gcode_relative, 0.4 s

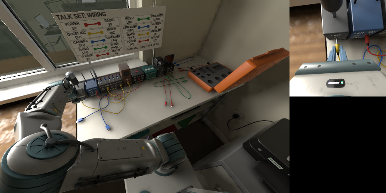R 526 399 49, 50 6 -86, 11 -99 0, 12. Base. Camera -3 126 547, 62 -21 -75, -32 -95 0

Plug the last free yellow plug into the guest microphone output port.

G91 G1 X10.4 Y1.7 Z0.6 A0.0 B0.0 C0.0 S0.0
